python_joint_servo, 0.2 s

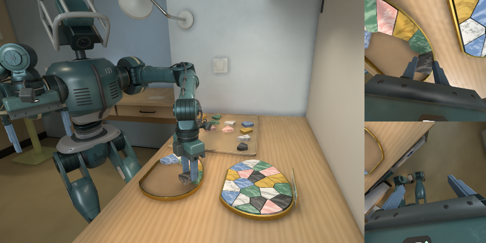R joints 114 66 -90 124 -69 102 -119, 340 -257 228, 0 0 -100, 0 -100 0, 110. L joints 93 10 -105 61 100 -80 124, 563 53 56, -1 0 -100, 96 -27 -1, 39. Torso joints 331. Base. Camera 980 -355 444, -68 64 -35, 70 71 -7
right.servo_j([1.992, 1.145, -1.568, 2.172, -1.203, 1.787, -2.074])
right.gripper.move(0.110)
left.servo_j([1.626, 0.177, -1.830, 1.063, 1.751, -1.390, 2.156])
left.gripper.move(0.039)
torso.move(0.331)
base.move(0.000, 0.000, 0.000)

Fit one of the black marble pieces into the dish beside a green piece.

right.servo_j([1.993, 1.144, -1.567, 2.171, -1.201, 1.788, -2.074])
left.servo_j([1.616, 0.150, -1.840, 1.029, 1.754, -1.372, 2.185])
left.gripper.move(0.036)
